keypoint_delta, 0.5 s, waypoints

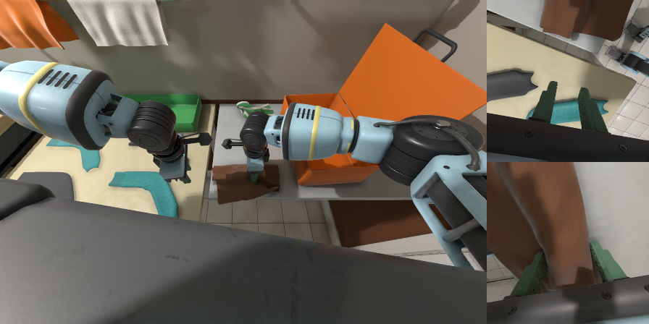R 35 511 292, 1 100 0, -2 0 100, 63. L -170 428 233, -1 100 6, 14 6 -99, 31. Base. Head 9 57. Camera 1308, 0 84 54, 100 0 0

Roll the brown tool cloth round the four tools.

R500500500500500509501500491 L500500500 E500500
